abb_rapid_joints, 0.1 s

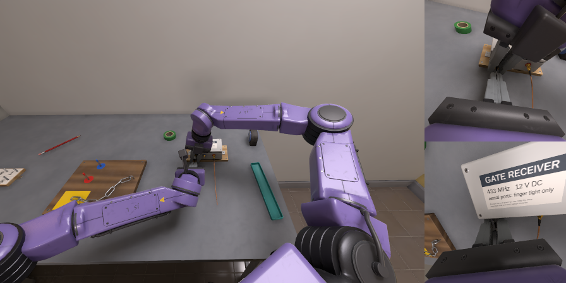R joints 113 53 65 102 83 81 52, 535 -211 902, 12 20 -97, -50 -83 -23, 15. L joints 89 3 78 99 -132 -74 -72, 504 -191 899, 73 -44 -53, -52 -85 0, 1. Torso joints 670. Base. Head -31 42. Camera 122 -45 1393, 64 -39 -67, -52 -85 0
T_ROB_R: MoveAbsJ [113.3,53.4,64.5,101.9,82.6,81.0,51.5], vmax, fine, tool0;
T_ROB_R: g_MoveTo 15.3;
T_ROB_L: MoveAbsJ [89.4,2.6,78.3,98.9,-131.9,-74.1,-72.3], vmax, fine, tool0;
T_ROB_L: g_MoveTo 0.8;
Set_torso [670.2];
Set_base [0.0,0.0,0.0];
Set_head [-31.3,41.8];

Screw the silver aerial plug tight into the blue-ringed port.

T_ROB_R: MoveAbsJ [108.0,65.6,69.2,108.7,88.1,65.1,51.7], vmax, fine, tool0;
T_ROB_R: g_MoveTo 7.3;
T_ROB_L: MoveAbsJ [89.4,2.6,78.2,98.8,-132.0,-73.9,-72.2], vmax, fine, tool0;
T_ROB_L: g_MoveTo 1.0;
Set_head [-31.2,41.9];
